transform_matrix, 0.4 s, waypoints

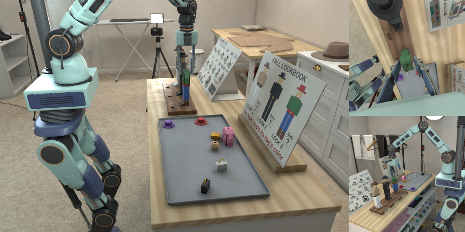R 509 193 206, -1 0 -100, 100 -1 -1, 44. Base. Camera 319 -1039 586, 9 89 -45, 99 -11 -2
matrix: 0.008 1.000 -0.013 0.509 1.000 -0.008 -0.002 0.193 -0.002 -0.013 -1.000 0.206; gripper: 0.044
base: 0.000 0.000 0.000

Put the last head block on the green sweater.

matrix: 0.010 1.000 0.003 0.513 1.000 -0.010 0.005 0.167 0.005 0.003 -1.000 0.239; gripper: 0.048
